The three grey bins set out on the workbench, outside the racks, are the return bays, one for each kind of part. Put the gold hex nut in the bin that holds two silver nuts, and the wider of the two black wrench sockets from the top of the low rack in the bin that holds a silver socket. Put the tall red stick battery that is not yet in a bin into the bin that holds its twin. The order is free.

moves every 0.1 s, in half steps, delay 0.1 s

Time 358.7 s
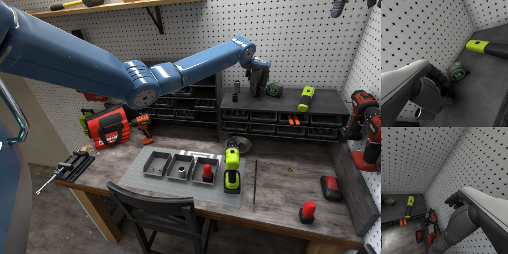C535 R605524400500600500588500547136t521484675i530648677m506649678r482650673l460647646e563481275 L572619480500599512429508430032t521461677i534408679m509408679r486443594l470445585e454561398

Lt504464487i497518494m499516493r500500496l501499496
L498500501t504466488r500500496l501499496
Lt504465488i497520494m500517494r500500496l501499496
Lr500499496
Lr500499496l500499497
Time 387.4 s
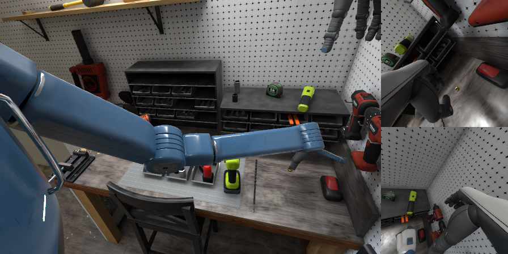C535 R605546400500600500588500547136t521484675i530648677m506649678r482650673l460647646e563501275 L594669404489598515446507416015t524459655i524407656m509438606r486443594l469444585e472596360

R496542502e503540497 L496542502e502542499
R496542502e501542497 L498542501e502540499
R496540502e503540497 L498540501e502540499
R496540502e503540497 L498540501e502540499
R496542502e503540497 L496542500e502542499
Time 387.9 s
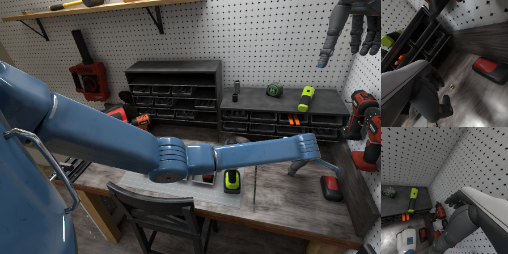C535 R605557400500600500588500547136t521484675i530648677m506649678r482650673l460647646e563512275 L594679404489598515446507416015t524459655i524407656m509438606r486443594l469444585e472606360

R496540502e501540497 L496542502e502540499
R496536502e501536497 L498538501e502540499
R496528502e501532497 L498528501e501540502
R496516502e501520497 L498514501e501526502
hold
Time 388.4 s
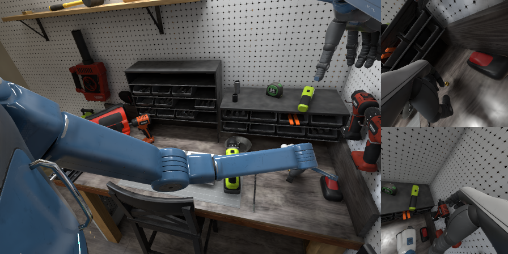C535 R605566400500600500588500547136t521484675i530648677m506649678r482650673l460647646e563523276 L594688404489598515446507416015t524459655i524407656m509438606r486443594l469444585e472618361

hold
hold
hold
L498502501500498500500
L500504506499494498500
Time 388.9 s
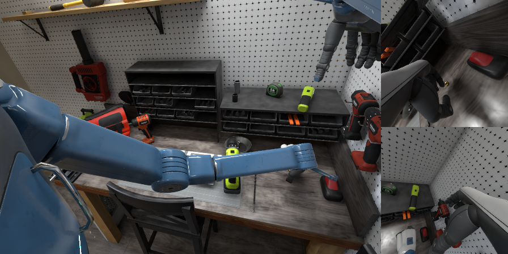C535 R605566400500600500588500547136t521484675i530648677m506649678r482650673l460647646e563522276 L594688404489598515446507416015t524459655i524407656m509438606r486443594l469444585e472618361

L501506513498490496500
L504508520498486494500
L505508524496482491500
L508508529495478489500
L507510534495474489500
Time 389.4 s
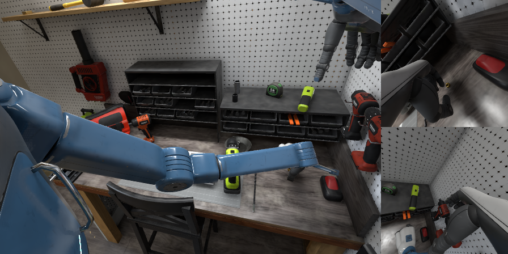C535 R605566400500600500588500547136t521484675i530648677m506649678r482650673l460647646e563523276 L595690408492599511457507410015t524459655i524407656m509438606r486443594l469444585e475616360

L508512536495472489500
L508514536495472489500
L508514529495474489500
L505518522496480491500
L501530513500488496500
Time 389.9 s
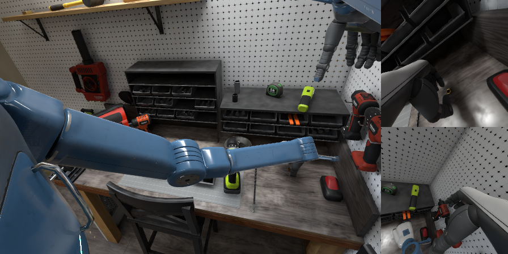C535 R605566400500600500588500547136t521484675i530648677m506649678r482650673l460647646e563523276 L598694417500600504482504402015t524459655i524407656m509438606r486443594l469444585e485608359

L501536508
L499532503502500499500
L497520503
L496512502
hold
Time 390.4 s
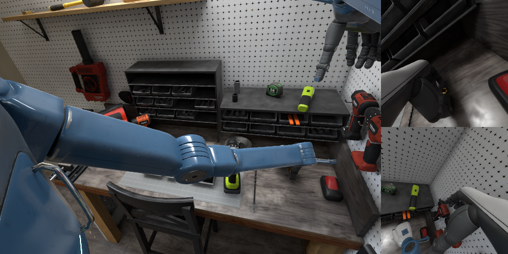C535 R605566400500600500588500547136t521484675i530648677m506649678r482650673l460647646e563523276 L599700418500600505484505401015t524459654i524407656m509438606r486443594l469444585e489605358

hold
L497504499
hold
L498506501
L498510501t500501501
Lt500501501
hold
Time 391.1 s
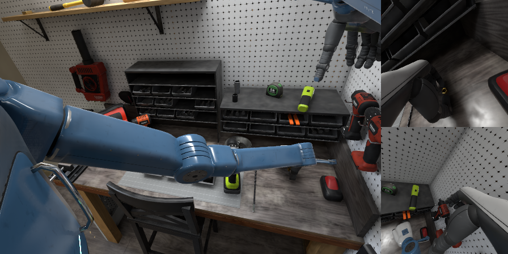C535 R605566400500600500588500547136t521484675i530648677m506649678r482650673l460647646e563523276 L599700418501600505484505402015t524459654i524407656m509438606r486443594l469444585e490604357

hold
Lt500500502i500502500
Lt501496501i501505500
hold
Li501505500
Li500505500
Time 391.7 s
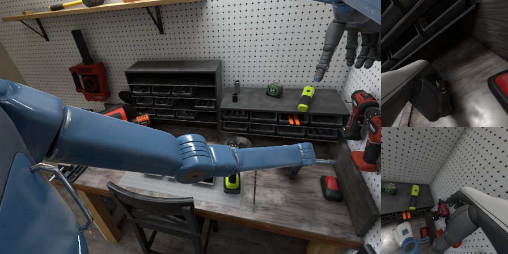C535 R605566400500600500588500547136t521484675i530648677m506649678r482650673l460647646e562523276 L599700418501600505484505401010t524456654i525411656m509438606r486443594l469444585e490604357

Lt500498501i500505500
Lt500498501i500505500
Lt500497501i500505500
Lt500497501i500505500
Lt500501500i500501500
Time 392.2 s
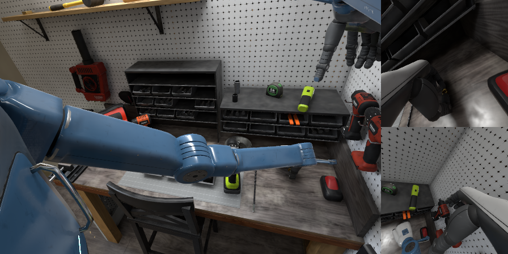C535 R605566400500600500588500547136t521484675i530648677m506649678r482650673l460647646e562523276 L599700418501600505484505401005t524454654i525417657m509438605r486443594l469444585e490604357

Lt501499499i501502498m500500498r500499498l501500498
Lt501496498i501504497m500501495r500500496l501500496
Lt501495499i501505498r500500496l501499496
Lm500500495r500500496l501499496
Lm500500495r500500496l501499496
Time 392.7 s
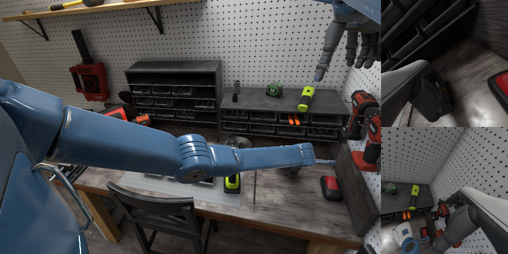C535 R605566400500600500588500547136t521484675i530648677m506649678r482650673l460647646e562523276 L599700418501600505484505401003t524454653i526418655m509439601r486443590l470444581e490604357

Lt500495500r500499496
Li500505498m500500496r500499496l500499497
L496506502m500500496r500499496l500499497
L496500502
L494492502t501495499m500499496r499499496l500499497
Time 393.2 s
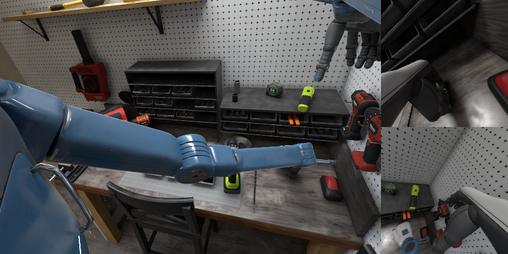C535 R605566400500600500588500547136t521484675i530648677m506649678r482650673l460647646e562523276 L599700418501600505484505401003t524453654i526418656m509439593r486442583l470442575e490604357

L491476499500502500500
L487462494
L477450490500504500500t501494498i501505498m500498498r500498499l500499499
L464444485500506500500
L450436479500508500500e422554516
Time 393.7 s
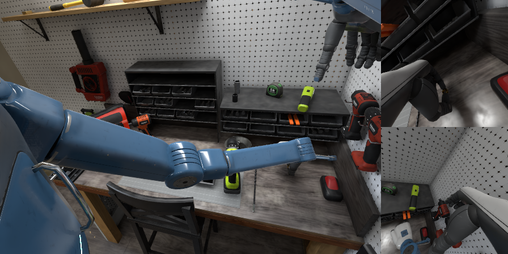C535 R605566400500600500588500547136t521484675i530648677m506649678r482650673l460647646e563522276 L596691416501600506481506402004t524453654i526418656m509437590r486441580l469441573e482611359

L441430477498508501500r499498499e421548519
L433422480498508501500e419534535
L430418481498508501500e423522549
L428418482497510503500
L428418486497510503500e442518521
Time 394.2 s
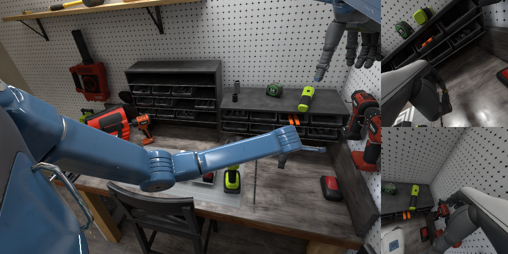C535 R605566400500600500588500547136t521484675i530648677m506649678r482650673l460647646e563522276 L580671411503600507475508404004t524453654i526418656m509436589r485439579l469440573e460623366

L428414497497510503500
L426412504497510503500
L425414513497510503500
L426418519497510503500
L422422525497510503500
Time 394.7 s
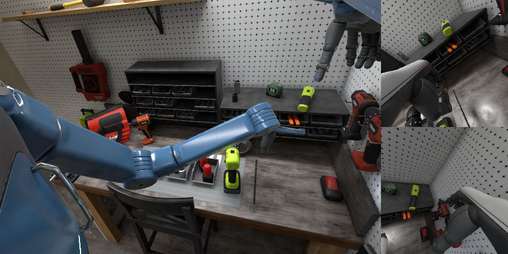C535 R605566400500600500588500547136t521484675i530648677m506649678r482650673l460647646e563523276 L560647411503600506465507407004t524453654i526418656m509436589r485439579l469440573e441626375

L417428529499512503500e444486549
L410440534499512503500e432486549
L403452537499512503500e421486545
L397472538499512503500e407488536
L392490537499512503500e393490528
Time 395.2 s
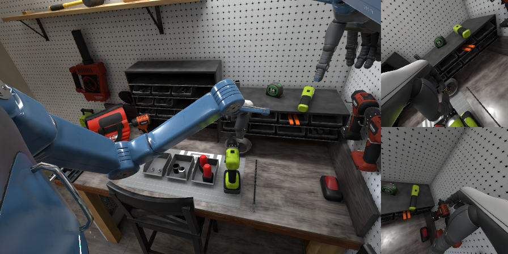C535 R605566400500600500588500547136t521484675i530648677m506649678r482650673l460647646e563523276 L539633418504600506456507410004t524453654i526418656m509436589r485439579l469440573e425624384

L391510534498512501500e382490518
L392522531498510501500e376488509
L393536528499508503500
L396544525499508503500
L399550524500508500500
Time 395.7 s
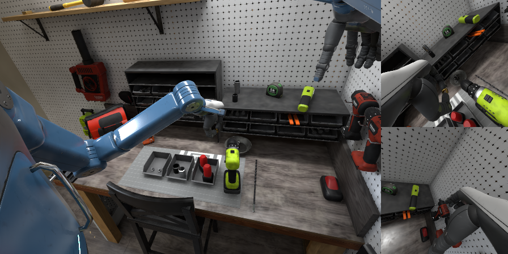C535 R605565400500600500588500547136t521484675i530648677m506649678r482650673l460647646e563523275 L509638427503600505447506415004t524453654i526418656m509436589r485439579l469440573e387621387

L401552523500508500500
L401556521500508500500
L401558521501506502500
L402560520501506502500
L405558521500506500500
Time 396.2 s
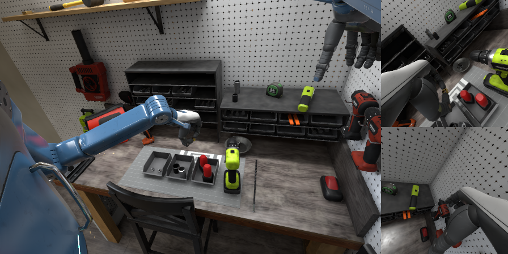C535 R605565400500600500588500547136t521484675i530648677m506649678r482650673l460647646e563523275 L484652432504600506441507419004t524453654i526418656m509436589r485439579l469440573e357614379

L405558521500506500500
L403560522500506500500e411458461
L401560523500506500500
L403558522500506500500
L409556520500506500500
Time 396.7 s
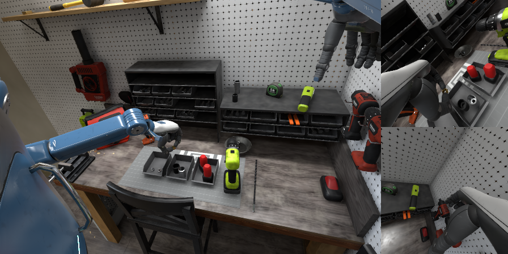C535 R605565400500600500588500547136t521484675i530648677m506649678r482650673l460647646e563523275 L459666437505600505436507423004t524453654i526418656m509436589r485439579l469440573e334603368

L415556519501504502500
L425552517501502502500
L440548516500502500500
L455544512
L470540510
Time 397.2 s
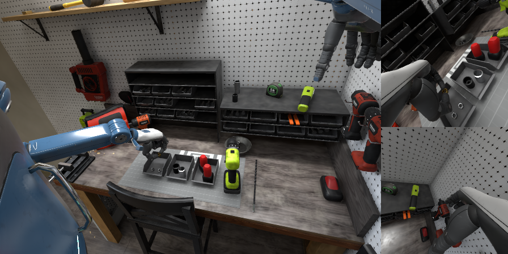C535 R605565399500600500588500547136t521484675i530648677m506649678r482650673l460647646e563523275 L441677441505600505434507425004t524453654i526418656m509436589r485439579l469440573e325597363

L485526506
hold
hold
hold
hold
